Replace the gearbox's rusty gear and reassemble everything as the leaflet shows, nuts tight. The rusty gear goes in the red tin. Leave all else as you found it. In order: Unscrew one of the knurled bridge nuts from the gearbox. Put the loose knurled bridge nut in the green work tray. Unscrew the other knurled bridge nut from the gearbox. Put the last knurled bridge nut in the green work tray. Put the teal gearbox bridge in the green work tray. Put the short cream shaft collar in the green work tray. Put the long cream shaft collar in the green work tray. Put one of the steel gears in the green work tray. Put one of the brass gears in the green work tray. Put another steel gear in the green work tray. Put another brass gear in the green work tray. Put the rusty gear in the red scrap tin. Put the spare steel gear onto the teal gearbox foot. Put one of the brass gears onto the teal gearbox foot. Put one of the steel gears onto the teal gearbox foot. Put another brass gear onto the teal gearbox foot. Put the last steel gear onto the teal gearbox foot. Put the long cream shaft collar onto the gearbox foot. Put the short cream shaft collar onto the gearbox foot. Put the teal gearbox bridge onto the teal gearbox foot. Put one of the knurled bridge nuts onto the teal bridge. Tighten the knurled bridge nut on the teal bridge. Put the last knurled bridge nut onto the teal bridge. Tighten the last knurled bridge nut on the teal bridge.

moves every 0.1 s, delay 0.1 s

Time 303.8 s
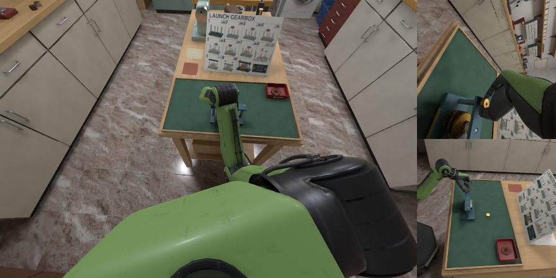C563 R507628363533586539417507555011t514529625i515565626m506544574r490540566e530628280

R504498504486545530500t502514496i502484495r500500497
R505499503489546530500t502510497i501489496m500500497r500500497
R506499501492546531500t502508498i501491497m500500497r500500497
R506500500495546532500t502507498i501492497m500500497r500500497
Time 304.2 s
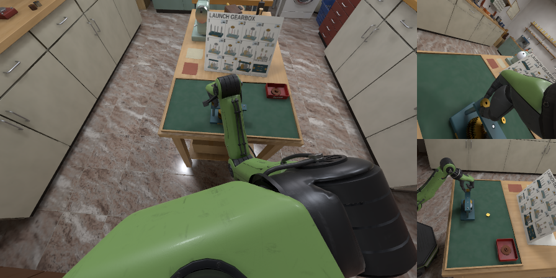C563 R507628363505600505466497594009t514530624i515563626m506544571r490540563e534626286

R506500499497545534500t502510497i502487496m500500497r500500497
R505501497499544535500t502515496i502483495m500500497r500500497
R505502497501539534500t502512497i502487496
R504501497501525522500t501504499i501496499m500500501r500500501
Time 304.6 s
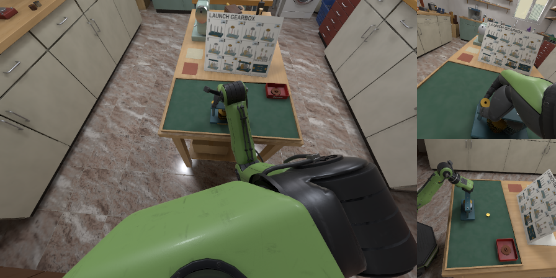C563 R507628363461592510531503595009t514530624i515564625m506544567r490540559e541628280

R501500498501507506500t501499500i500501500m500500502r500500502
R498498501500485486500t501497500i500502500
R496497503499468471500t501496500i500503500
R494497503500459465500t500496500i500503500
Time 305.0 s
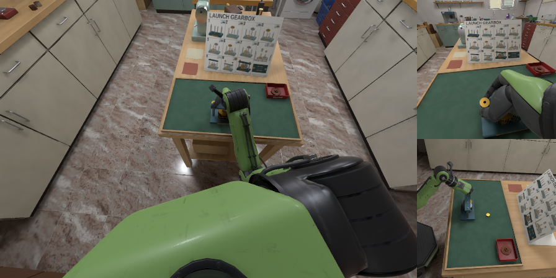C563 R508628363453587516542506590011t515529624i515566626m506544569r490540560e543629277

R493499502501456466500m500500501r500500501
R494499500504455467500t500498500m500500502r500500503
R495499498507454468500m500500502r500500504
R495501497510454469500i499501500m500500502r500500504
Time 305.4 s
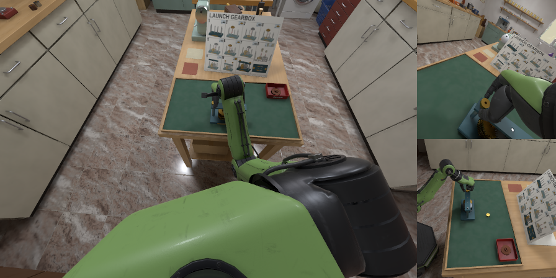C563 R507627363495600503482496598017t515525624i515569626m506544570r490540561e535626285

R495501496512454470500t500504501i499495500m500500504r500500503
R496502495514455470500i500494500
R497503495516459472500t500505500
R499502497511474482500i501495499
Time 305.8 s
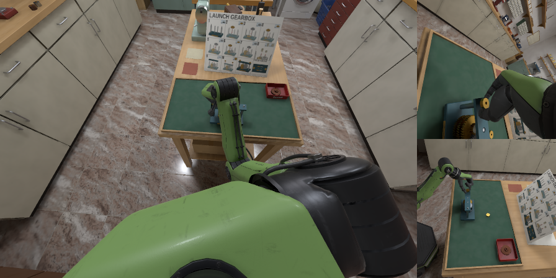C563 R507628363529591529424503565013t515527625i515566626m506544574r490540566e530627282

R500500499503493495500t500503499i500498499
R501499502493516511500i500497499
R502498504486534523500
R503497505484543529500t501505499i501493498
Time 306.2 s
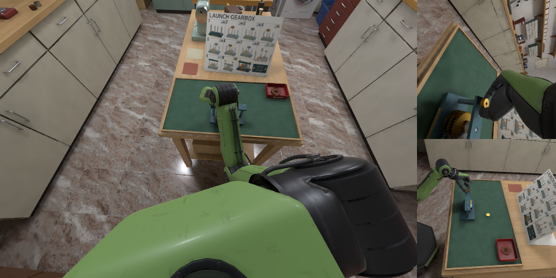C563 R507628363533586539417507555011t515529624i515565626m506544574r490540566e530627280

R504498504487545530500t502511497i502487496m500500497r500500497
R505499503490546531500t502517495i503482494
R505499501492546531500m500500497r500500497
R505500500494545532500m500500497r500500497
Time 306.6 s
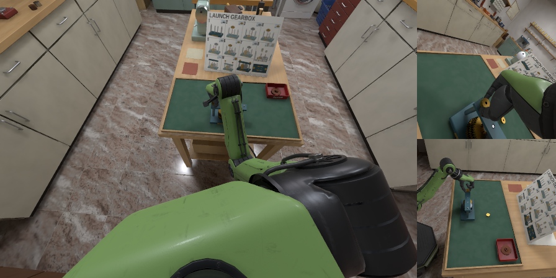C563 R507628363505600506466496594008t514530624i515563625m507544572r490540564e534626285

R506500499497545533500t503516495m500500497
R506501497499544535500t504516495m500500497r500500497
R506502497501540535500t503512497i501487497
R504501497501525523500t501504499i501496499m500500501r500500501
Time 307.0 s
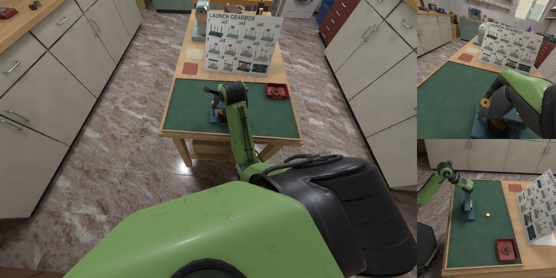C563 R507628363461592510531503595008t513531624i516563625m507544568r490540560e541628280

R501500499500506506500t500499500i500501500
R497499501499485486500t499498500i500502500
R495498503499468471500t500497500i500503500
R494497503500459465500t500496500i500503500
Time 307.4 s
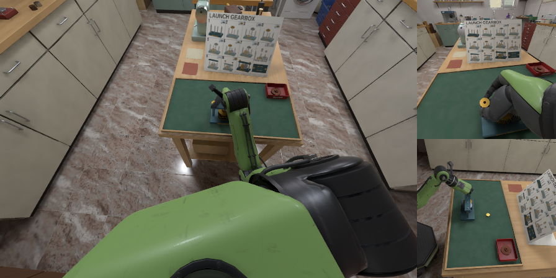C563 R508628363453587516543507590011t513529624i515566626m507544569r490540561e542629277

R494498502502456465500
R494499500504455467500t501497500m500500502r500500502
R495499498507454468500r500500503
R495500497510454469500t501499500i499501500m500500502r500500503
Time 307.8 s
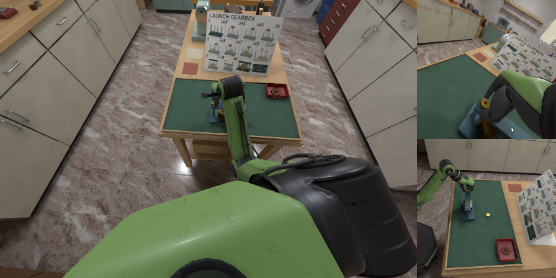C563 R507627363495600503482496598016t513525624i516569626m507544570r490540562e535626285

R495501496512454470500t501504501i499495500m499499504r500500503
R496503495514455470500i500494500
R497503495516459472500t501505500m500500502
R499501497511474482500t501504499i501495499
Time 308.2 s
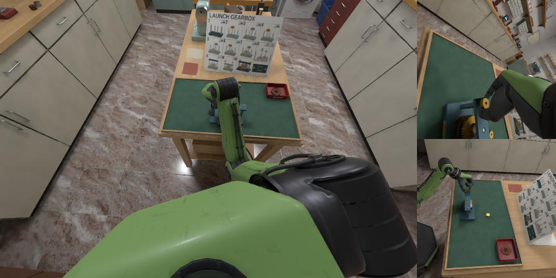C563 R507628363529591529424503565012t515527625i515566626m506543574r490540566e530627282

R500500499503493495500i500498499
R501499502493516511500i500498499
R502498504486534523500i500496499
R503497505484543529500t500508498i501490497m500500498r500500499
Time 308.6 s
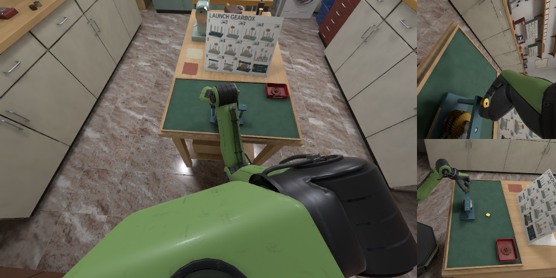C563 R507628363533586539417507555011t515529624i515565626m507544574r490540566e530627280

R504498504486545530500t501514496i502484495m500500497r500500497
R505499503490546531500t502517495i503482494m500500497
R506499501492546531500i503483495m500500497r500500497
R506500500495546532500m500500497r500500497
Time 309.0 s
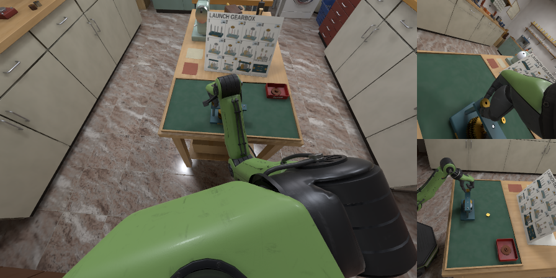C563 R507628363505600506466496594008t514530624i515563625m507544572r490540563e534626285

R506501499497545534500t504516495m500500497r500500497
R505501497499543535500m500500497r500500497
R505502497501539534500t503511497i501488496
R504501498501525523500t501504499i500496499m500500501r500500501
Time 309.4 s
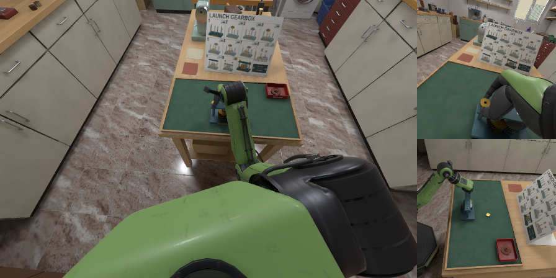C563 R507628363461592510531503595008t514531624i516563625m507544568r490540560e541628280

Rt500499500i500501500m500500502
R500500500t500498500i500502500
Rt500497500i500503500
Rt500496500i500504500
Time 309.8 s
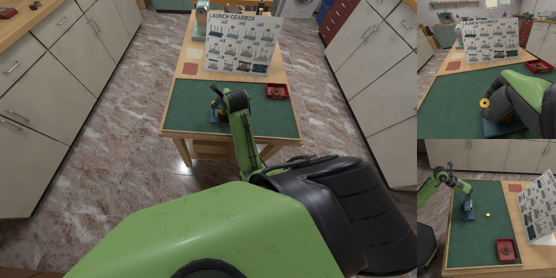C563 R508628363447582521550510586011t513528624i516565626m507544569r490540560e544630275

Rt501496500i500504500m500500502r500500503
Rr500500504
R499500500500497497500t501499500m500500502r500500504
R497499501499484485500i499500500m499500502
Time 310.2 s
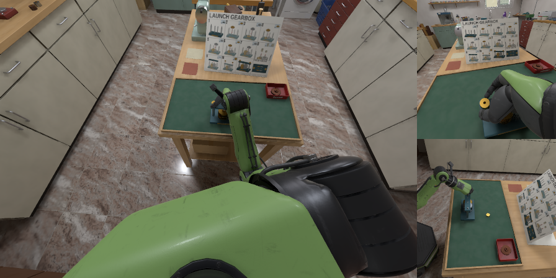C563 R508628363447582521550510586018t514524624i516570626m507544571r490540563e544630275

R496498503499469472500m499500502
R494497503500459466500t501500500m500500502r500500501
R494498502502456465500m500500502
R494499500504455467500
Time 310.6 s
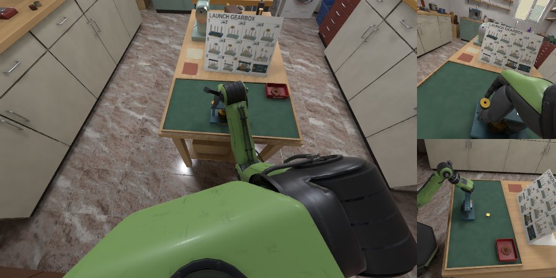C563 R507628363473596505515499599018t514524624i515570626m506544573r490540565e539627282

R495500498507454468500
R495501497510454469500
R495501496512454470500t500503500i500495500
R496502495514455470500t500504500i500494500
